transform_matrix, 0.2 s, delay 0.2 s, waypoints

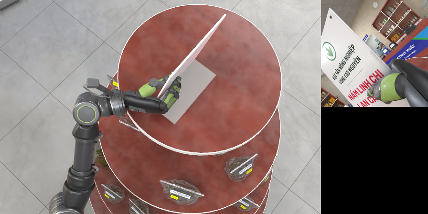R 491 -626 1522, 69 -72 9, -72 -69 -4, 0, tips 16 43 112, 25 58 112, 6 56 113, -11 53 111, -28 54 98. Camera 143 -573 2289, 34 -2 -94, -7 -100 0
matrix: -0.091 -0.719 0.689 0.491 0.043 -0.694 -0.719 -0.626 0.995 -0.035 0.094 1.522; gripper: 0.000; thumb: 0.016 0.043 0.112; index: 0.025 0.058 0.112; middle: 0.006 0.056 0.113; ring: -0.011 0.053 0.111; little: -0.028 0.054 0.098

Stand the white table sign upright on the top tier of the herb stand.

matrix: -0.090 -0.719 0.690 0.490 0.042 -0.694 -0.718 -0.626 0.995 -0.036 0.092 1.519; thumb: 0.016 0.044 0.112; index: 0.025 0.058 0.111; middle: 0.006 0.056 0.114; ring: -0.010 0.053 0.112; little: -0.028 0.054 0.099
